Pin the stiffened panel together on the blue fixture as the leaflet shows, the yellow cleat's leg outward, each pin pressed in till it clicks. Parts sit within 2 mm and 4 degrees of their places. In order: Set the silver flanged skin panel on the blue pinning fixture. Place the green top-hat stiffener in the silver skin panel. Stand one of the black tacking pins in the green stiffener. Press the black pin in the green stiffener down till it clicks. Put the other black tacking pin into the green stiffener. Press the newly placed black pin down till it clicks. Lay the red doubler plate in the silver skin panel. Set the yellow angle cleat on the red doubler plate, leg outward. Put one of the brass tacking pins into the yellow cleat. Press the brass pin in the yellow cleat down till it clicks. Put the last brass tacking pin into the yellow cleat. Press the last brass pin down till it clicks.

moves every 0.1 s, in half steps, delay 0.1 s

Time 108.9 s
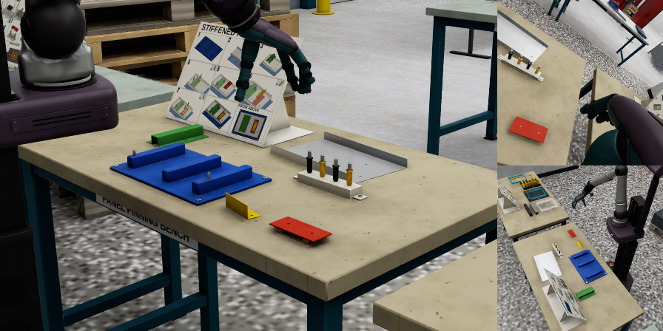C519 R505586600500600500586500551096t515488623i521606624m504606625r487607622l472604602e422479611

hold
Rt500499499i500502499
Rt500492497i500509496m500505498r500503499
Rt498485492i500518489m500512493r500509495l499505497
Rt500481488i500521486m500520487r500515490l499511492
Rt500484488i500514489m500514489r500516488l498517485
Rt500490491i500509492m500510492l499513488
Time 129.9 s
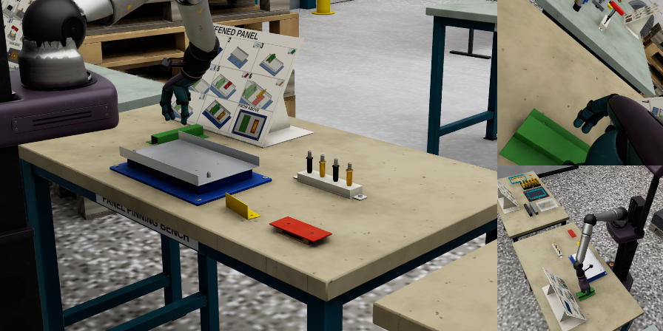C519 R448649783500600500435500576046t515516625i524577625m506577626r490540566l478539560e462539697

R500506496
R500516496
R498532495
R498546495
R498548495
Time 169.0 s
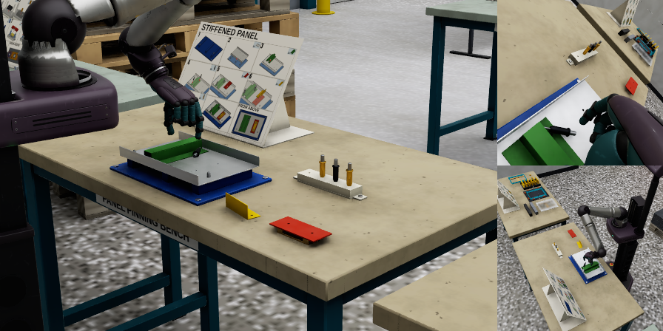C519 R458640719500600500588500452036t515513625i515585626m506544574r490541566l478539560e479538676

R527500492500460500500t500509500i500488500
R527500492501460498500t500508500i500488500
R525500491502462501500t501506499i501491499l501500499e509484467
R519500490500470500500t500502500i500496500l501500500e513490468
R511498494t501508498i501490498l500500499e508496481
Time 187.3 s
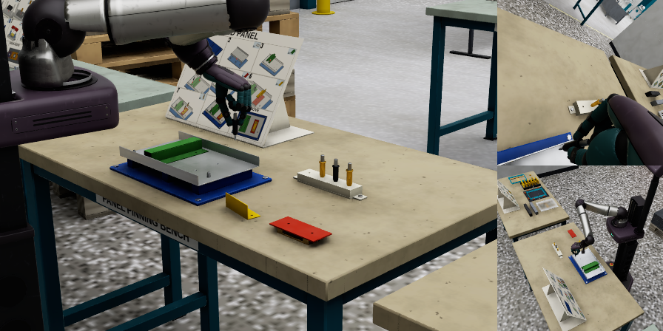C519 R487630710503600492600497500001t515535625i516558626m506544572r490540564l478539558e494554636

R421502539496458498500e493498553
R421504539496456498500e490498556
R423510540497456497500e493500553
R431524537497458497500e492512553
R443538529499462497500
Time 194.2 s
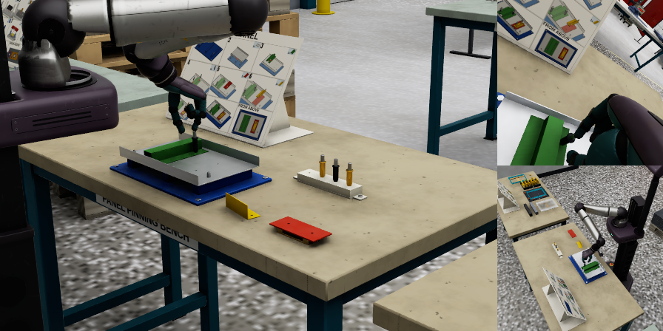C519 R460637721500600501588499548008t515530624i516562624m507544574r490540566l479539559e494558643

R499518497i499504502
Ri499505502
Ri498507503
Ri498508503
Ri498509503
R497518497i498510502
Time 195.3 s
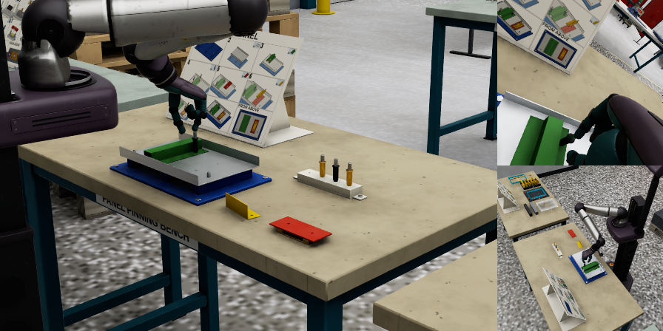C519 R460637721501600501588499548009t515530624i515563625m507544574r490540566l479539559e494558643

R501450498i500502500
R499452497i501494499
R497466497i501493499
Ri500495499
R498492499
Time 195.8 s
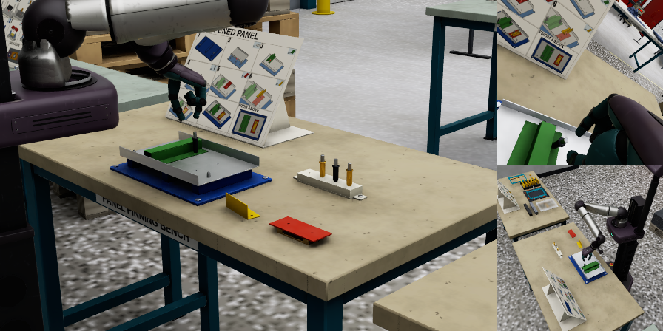C519 R461629721500600500588500548010t515530624i515566626m507544574r490540566l479539559e494553641

hold
Ri500499500
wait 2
Rt500496501i500506501m499500504
Rt500483503i499520502m499505523
Rt500469501i505531501m498528544
Rt501466498i506530498m498548544
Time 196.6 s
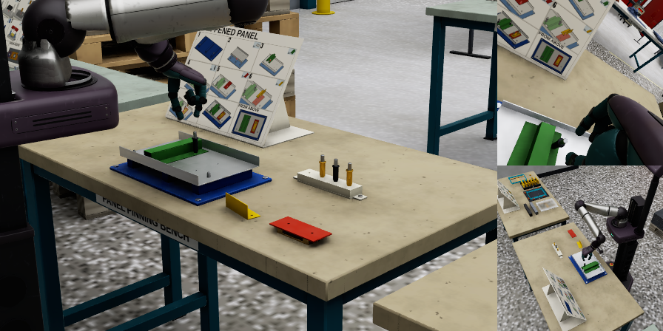C519 R460629721500600500588500548019t514524626i515572627m507544582r490540566l479539559e494553641

Rt501475496i506521497m500550525
Ri505511498m503533506
Rm502518500
hold
hold
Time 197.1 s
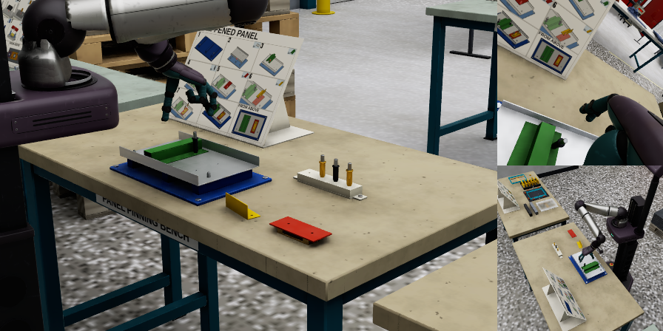C519 R460629721500600500588500548096t515489623i523605625m506602626r490540566l479539559e494553641

hold
R513500490502496496500t500504501i500498500m500498499
R532500480504492495500t500510503m500498500
R557502467506486491500t500521504i500493502m500492501r500500498l500500498e502488415
R578502456506482490500t500506500i500494499m500490500r500500501l500499500e496484388
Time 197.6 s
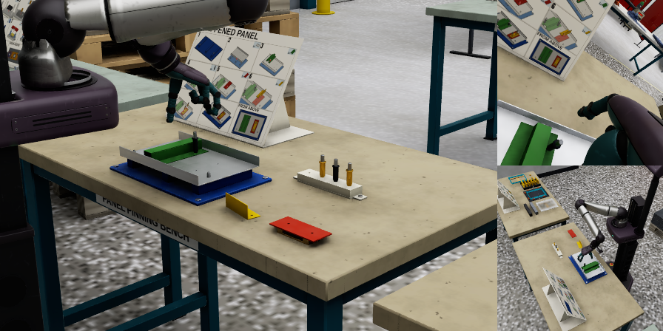C519 R464629719502600501586498550092t515495625i523598627m506604625r490540566l479539559e494552639

R595504446507478488500t500499499m500491500r500500501l500500501e487480363
R608504442509478489500t499500498i501496498m500493499l500500501e475476354
R612504437509478489500t500501499i501499499m500495500e465476358
R614504436508480490500t500507500i500496500m500495500e458476371
R616504437505482493500t500504500i500495500m500495500e455476387
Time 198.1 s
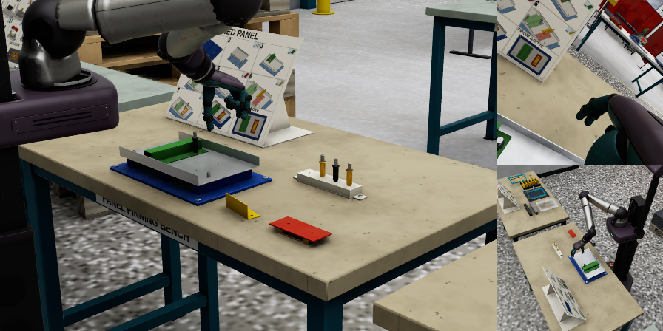C519 R483630710508599507578489561074t515502625i524591625m506591625r490540566l479539560e491547612

R615506439504486495500t500510500i500490500m500495500e457472409
R617504440503490499500i500495500m500495500e461464437
R617506440499492502500t500508500i500495500m500490500e468454461
R617506442497496503500t500503500i500495500m500495500e478444491
R617508442495500507500t500508500i500489500m500491500e486434518
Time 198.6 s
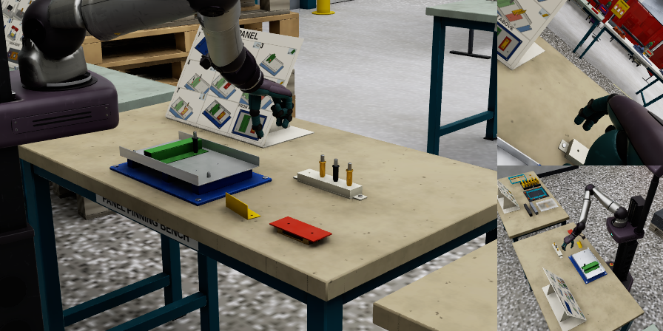C519 R511632696510599510571486569052t515514625i524581625m506580625r490540566l478539560e482540594

R616514443493504508500t500503500i500495500m500495500e496428548
R613518445492506510500t500508500i500495500m500490500e503424579
R601524453490506509500t500504500i500495500m500495500e508426607
R588526458492506510500t500504500m500495500e507426641
R568524470493506506500t500505500i500495500e504434666
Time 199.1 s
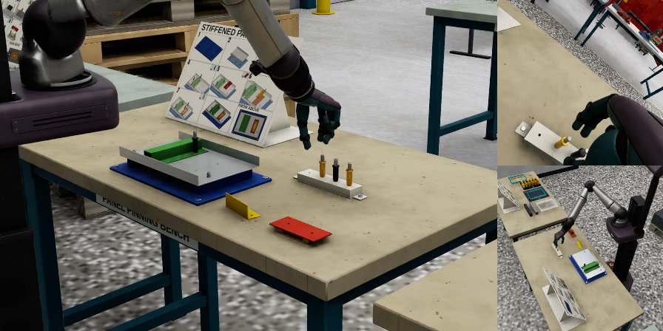C519 R534637684502600504573496568034t515522625i524571626m506570625r490540566l478539560e481525605

R552514478495504502500t500506499i500497499m500497499r500500499e498452659
R533504488t501514497i499493499m500493498r500500497l501500498
Rt500501500i500499500m501500500r500500501l501500500
Ri500501501r500500501
R499498497500502500500m500503501l500500501
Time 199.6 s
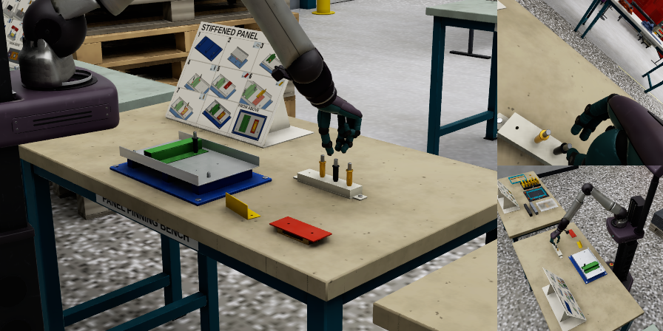C519 R543639680500600501574499567020t516530624i523565625m506566625r490540565l479539559e481516632

hold
Ri500501500
R498506499
R496516498
R496532500e523544449
R496546500e529574413
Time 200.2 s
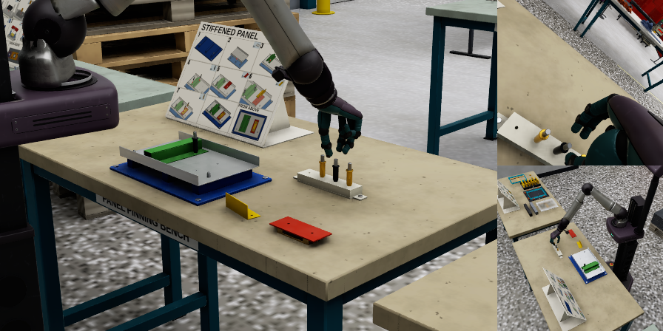C519 R543640680500600501575499566026t515526625i524567626m506567625r490540566l479539560e482517630

R497550501e528588404
R500544500e523584417
R502530501e514560445
R500514500e506532474
Re504516491
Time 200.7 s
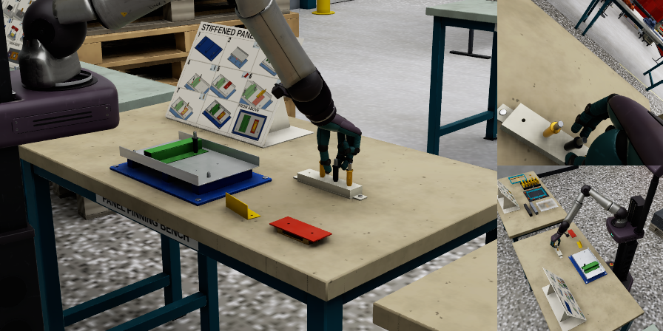C519 R543650680500600500575500566026t515526625i524567626m506567625r490540566l479539560e487532614

hold
Rt500506500i500494500m500495500
hold
Rt500505500i500494500m500495500
Rt500505500i500494500m500495500
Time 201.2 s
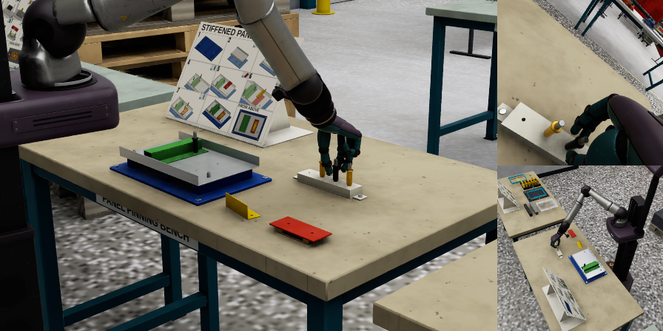C519 R543650680500600501575499566018t515531625i524563626m506564625r490540566l479539560e487534613

Rt500505500i500494500m500495500
Rt500505500i500493500m500495500
Rt500505500i500493500m500495500
Rt500502499i500497499m500499499
Rt500503499r500500499l500500499
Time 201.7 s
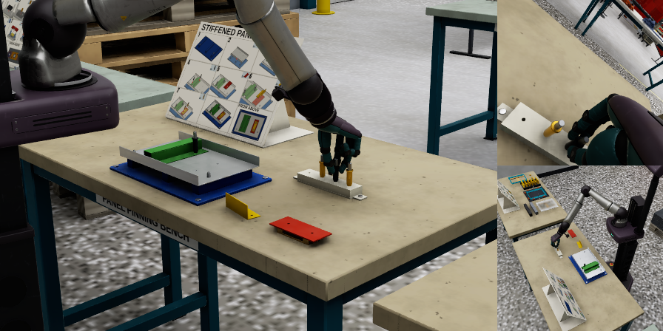C519 R543650681500600501575499566006t515536625i524555627m506557626r490540566l479539560e487534613

Ri499500499r500500498
R498496499l500500498
R498486499t500502499
R498476499
R497466501
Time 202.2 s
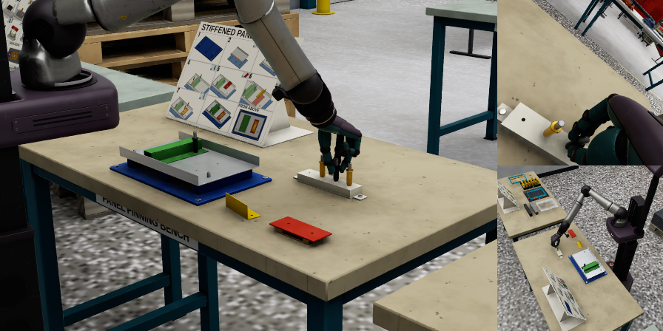C519 R543650680500600501575499566005t515536625i524555626m506558625r490540564l479539558e487533613

R496462500
R496464500e483436575
R498472499e484446571
R500482500e490468552
Re495488522
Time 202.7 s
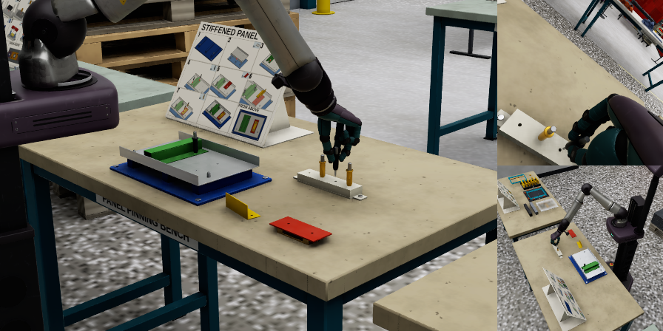C519 R543643681500600501575499566006t515536624i524555626m506558625r490540564l479539558e484521624

hold
R496498498
hold
R496498500
R496488500497500503500
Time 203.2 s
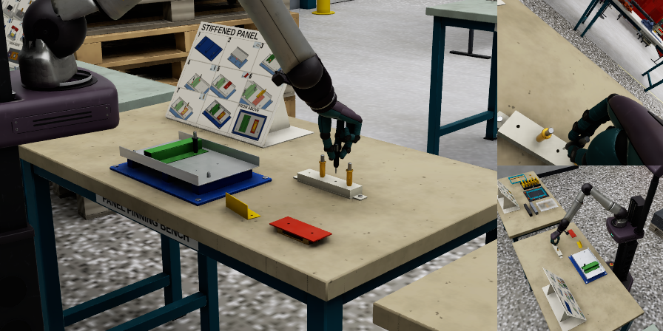C519 R543642680500600501575499566006t515536624i524555626m506558625r490540564l479539558e483520626

R493470501496502505500
R483440510492502510500
R466422514488504513500
R436420524485506516500
R409432532484508517500
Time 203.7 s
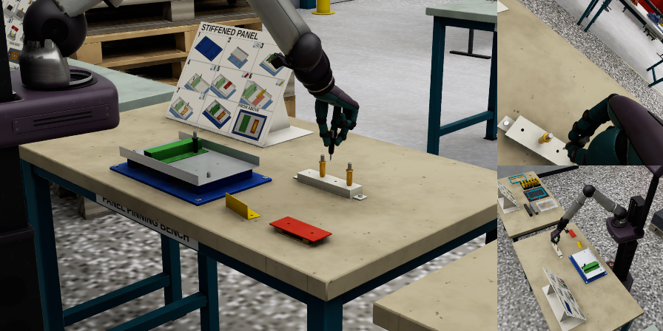C519 R539633682495600496575507565006t515536624i524555626m506558625r490540564l479539558e475510647

R387454538484506517500
R377474543484504517500
R372490543487502516500
R372498545488502513500e416476568
R370500544492500510500e418476553
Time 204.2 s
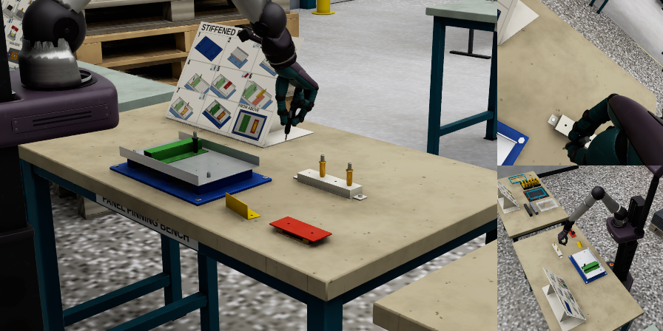C519 R515625691482597486576522561006t515536624i524555626m506558625r490540564l479539558e455498667

R370500544493498508500e421476541
R369500542496494505500e428474523
R369500542497492501500
R369500542502490496500
R369498542504490495500
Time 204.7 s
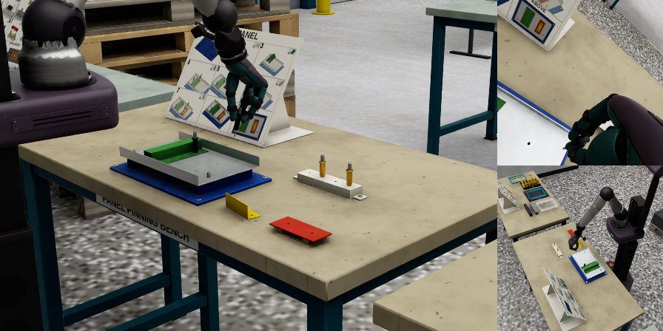C519 R487625700480596482573527562006t515536624i524555626m506558625r490540564l479539558e439492675

R372498539507488492500
R375498536510486491500e521482442
R377500536512484487500e536492450
R374500539514482486500e531502476
R371508541518480483500e533518509
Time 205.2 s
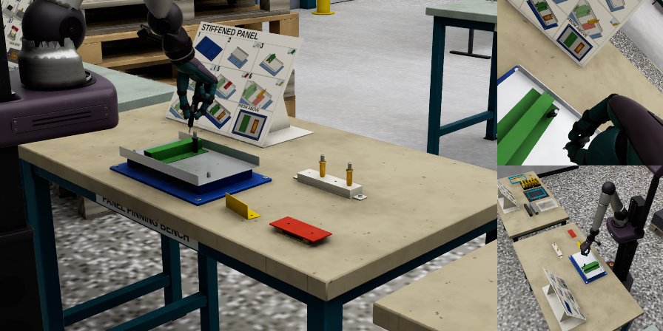C519 R460626709488598486569518570006t515536624i524555626m506558625r490540564l479539558e438487666

R371520541522480483500e535536542
R392542532521480485500e550566574
R421564524520482487500e564594593
R454568513516488492500
R476560505
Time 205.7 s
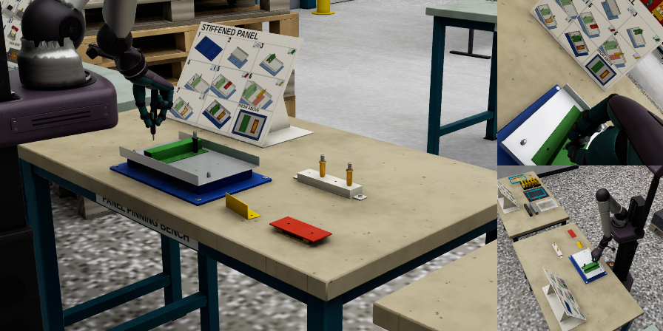C519 R438634717501600498559501581006t515536624i524555626m506558625r490540564l479539558e447496675

R492540499
hold
hold
hold
hold
